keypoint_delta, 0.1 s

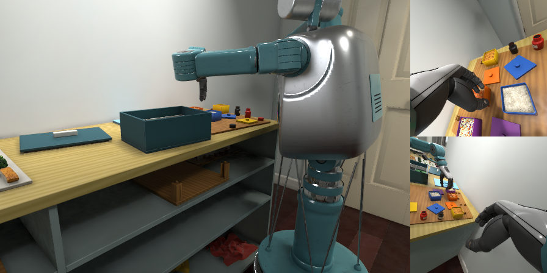R 343 26 1552, -17 95 -27, -98 -15 11, 48, tips 15 15 124, 21 78 126, 4 78 125. L -11 155 1267, 1 100 1, -9 1 -100, 26, tips 15 -27 125, 24 -67 126, 6 -67 126. Base. Camera 1068, 1 27 96, 100 -2 0

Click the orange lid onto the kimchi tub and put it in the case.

R500499500505502500496500500t500499500i500500500m500500500 L523510550502500501492500501t500500500i500500500m500500500 B500500500
